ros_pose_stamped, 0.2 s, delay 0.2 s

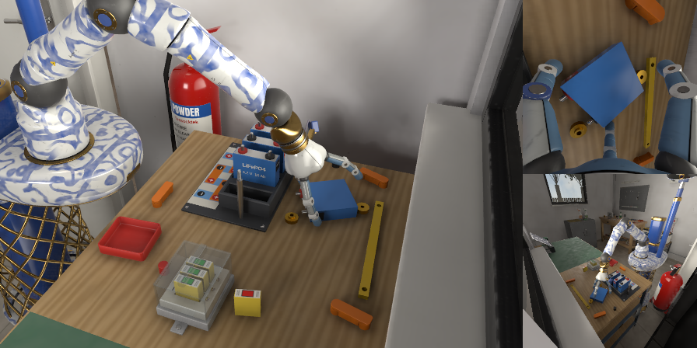R 694 82 40, 42 22 -88, 79 -56 24, 142, tips 0 -80 147, 69 40 146, -70 40 146. Base. Camera 823 -711 692, -26 75 -61, 94 33 0
pose: {position: {x: 0.6938, y: 0.0817, z: 0.0402}, orientation: {x: 0.847, y: 0.471, z: 0.247, w: 0.005}}
gripper: {position: 0.1421}
thumb: {thumb_x: 0.0000, thumb_y: -0.0799, thumb_z: 0.1466}
index: {index_x: 0.0687, index_y: 0.0399, index_z: 0.1464}
middle: {middle_x: -0.0696, middle_y: 0.0401, middle_z: 0.1462}
base: {forward: 0.0000, left: 0.0000, turn_left: 0.000}

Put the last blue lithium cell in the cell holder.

pose: {position: {x: 0.6943, y: 0.0820, z: 0.0352}, orientation: {x: 0.847, y: 0.471, z: 0.247, w: 0.006}}
thumb: {thumb_x: 0.0000, thumb_y: -0.0768, thumb_z: 0.1466}
index: {index_x: 0.0663, index_y: 0.0385, index_z: 0.1463}
middle: {middle_x: -0.0666, middle_y: 0.0386, middle_z: 0.1462}
base: {forward: -0.0001, left: 0.0000, turn_left: 0.000}
